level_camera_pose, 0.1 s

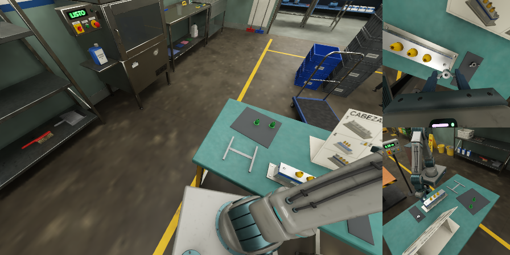R 620 550 144, 0 100 0, 100 0 -3, 43. Base. Camera 688, 0 78 63, 100 0 0
R655638286500600500600500497043 B500500500

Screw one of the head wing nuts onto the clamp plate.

R654640287500600500600500500032
